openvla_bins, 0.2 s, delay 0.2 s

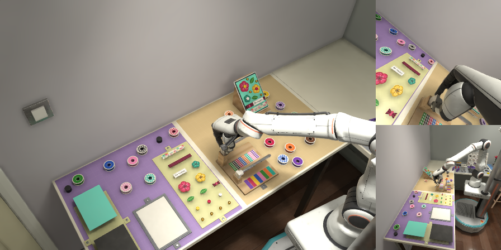R 147 89 1515, 8 63 77, -55 -62 56, 5, tips 22 47 176, 22 84 178, 10 64 90, -14 60 80, -31 59 72. Base. Camera 2147, 0 -64 -77

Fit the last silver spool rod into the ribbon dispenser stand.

128 131 132 128 128 128 0 128 128 128 128 128 128 128 128 128 128 128 128 128 128 128 128 128 128
